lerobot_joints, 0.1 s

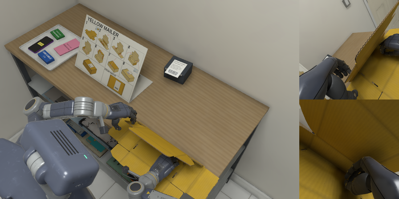R joints 27 66 -123 119 -21 -100 108, 452 -52 889, 63 1 -77, 77 -1 63, 1, tips 15 41 123, 21 57 125, 4 57 125, -12 58 122, -27 59 109. L joints 60 72 -63 131 63 -87 38, 411 150 1021, 15 -6 -99, -91 38 -16, 46, tips 15 -16 125, 21 -76 125, 4 -78 125, -12 -78 122, -28 -80 109. Torso joints 530. Base. Camera -31 -360 2011, 48 41 -78, 65 -76 0
{"right_j1.pos": 26.6, "right_j2.pos": 66.0, "right_j3.pos": -123.4, "right_j4.pos": 118.7, "right_j5.pos": -21.2, "right_j6.pos": -99.8, "right_j7.pos": 108.1, "right_grip.pos": 1, "right_thumb_x.pos": 15.3, "right_thumb_y.pos": 41.1, "right_thumb_z.pos": 123.3, "right_index_x.pos": 20.9, "right_index_y.pos": 57.4, "right_index_z.pos": 125.2, "right_middle_x.pos": 4.1, "right_middle_y.pos": 57.0, "right_middle_z.pos": 125.5, "right_ring_x.pos": -12.5, "right_ring_y.pos": 57.7, "right_ring_z.pos": 121.9, "right_little_x.pos": -27.4, "right_little_y.pos": 59.4, "right_little_z.pos": 109.1, "left_j1.pos": 59.5, "left_j2.pos": 72.3, "left_j3.pos": -62.7, "left_j4.pos": 131.3, "left_j5.pos": 62.6, "left_j6.pos": -86.9, "left_j7.pos": 37.8, "left_grip.pos": 48, "left_thumb_x.pos": 15.0, "left_thumb_y.pos": -16.1, "left_thumb_z.pos": 124.5, "left_index_x.pos": 20.9, "left_index_y.pos": -76.2, "left_index_z.pos": 125.0, "left_middle_x.pos": 4.0, "left_middle_y.pos": -77.8, "left_middle_z.pos": 125.3, "left_ring_x.pos": -12.4, "left_ring_y.pos": -77.9, "left_ring_z.pos": 121.7, "left_little_x.pos": -27.7, "left_little_y.pos": -80.1, "left_little_z.pos": 109.1, "t1.pos": 530.5, "forward.pos": 0.0, "left.pos": 0.0, "turn_left.pos": 0.0}

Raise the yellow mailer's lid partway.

{"right_j1.pos": 26.6, "right_j2.pos": 65.6, "right_j3.pos": -124.0, "right_j4.pos": 117.6, "right_j5.pos": -20.5, "right_j6.pos": -98.9, "right_j7.pos": 108.3, "right_grip.pos": 38, "right_thumb_x.pos": 13.3, "right_thumb_y.pos": 5.1, "right_thumb_z.pos": 126.3, "right_index_x.pos": 21.0, "right_index_y.pos": 57.0, "right_index_z.pos": 125.4, "right_middle_x.pos": 4.1, "right_middle_y.pos": 57.2, "right_middle_z.pos": 125.4, "right_ring_x.pos": -12.5, "right_ring_y.pos": 57.7, "right_ring_z.pos": 122.0, "right_little_x.pos": -27.2, "right_little_y.pos": 59.6, "right_little_z.pos": 109.0, "left_j1.pos": 65.4, "left_j2.pos": 66.8, "left_j3.pos": -66.1, "left_j4.pos": 135.8, "left_j5.pos": 62.3, "left_j6.pos": -84.2, "left_j7.pos": 32.1, "left_grip.pos": 46, "left_thumb_x.pos": 15.1, "left_thumb_y.pos": -16.7, "left_thumb_z.pos": 124.5, "left_index_x.pos": 20.9, "left_index_y.pos": -75.1, "left_index_z.pos": 125.1, "left_middle_x.pos": 4.1, "left_middle_y.pos": -78.4, "left_middle_z.pos": 125.2, "left_ring_x.pos": -12.4, "left_ring_y.pos": -77.6, "left_ring_z.pos": 121.7, "left_little_x.pos": -27.6, "left_little_y.pos": -79.7, "left_little_z.pos": 109.1, "t1.pos": 529.2, "forward.pos": -0.1, "left.pos": 0.0, "turn_left.pos": 0.0}
